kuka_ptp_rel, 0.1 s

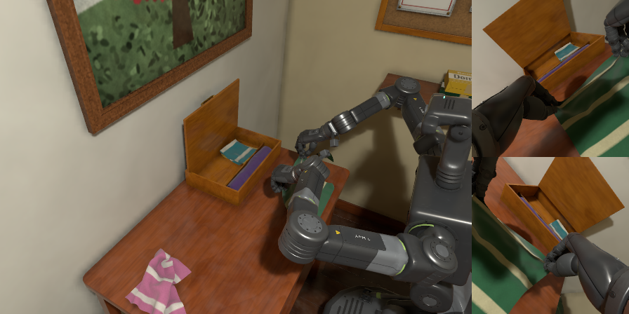R joints 130 57 -118 123 61 -58 64, 518 -210 117, 14 -4 -99, 97 20 13, 0, tips 15 39 125, 20 51 126, 4 49 125, -13 47 122, -28 49 110. L joints 116 29 -101 114 59 -63 87, 517 1 121, 9 -17 -98, -97 21 -13, 0, tips 14 -38 126, 22 -50 126, 5 -49 126, -12 -47 122, -28 -49 109. Torso joints 184. Camera 237 894 982, 37 -69 -62, -88 -47 0

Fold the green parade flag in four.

R: PTP_REL {A1 -1.57, A2 -0.20, A3 0.02, A4 -0.78, A5 -2.46, A6 1.24, A7 1.31}
L: PTP_REL {A1 -1.03, A2 -0.32, A3 -0.45, A4 -0.87, A5 -2.17, A6 0.65, A7 0.16}
